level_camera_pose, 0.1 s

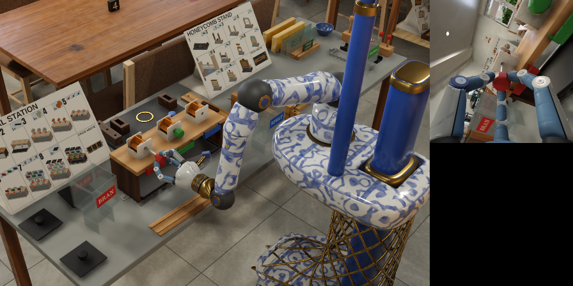R -153 1158 1384, -76 -4 65, -8 100 -4, 27, tips 0 -21 145, 19 11 145, -19 11 145. Base. Camera 1342, 1 62 79, 100 -1 0
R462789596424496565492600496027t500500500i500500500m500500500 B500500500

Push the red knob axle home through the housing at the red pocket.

R461789597424496565492600496012t500520489i473486483m526485483
